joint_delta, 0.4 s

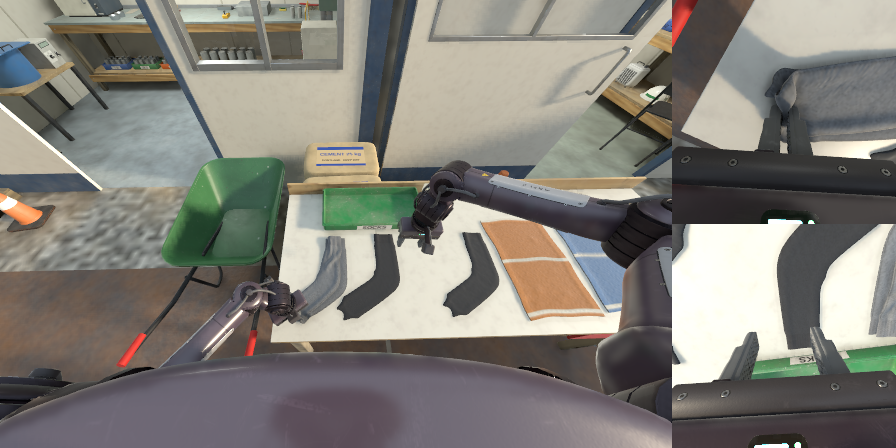R joints 77 48 -98 94 -69 -13 136, 493 -237 1018, 9 0 -100, 4 100 0, 55. L joints -7 26 -29 94 -48 -61 -66, 322 137 835, 5 -8 -100, 55 -83 10, 6. Torso joints 936. Base. Head 0 54. Camera 128 -1 1636, 58 0 -81, 0 -100 0

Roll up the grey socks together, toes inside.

R499499500498500500499500 L440426587507559442353499 B500500500
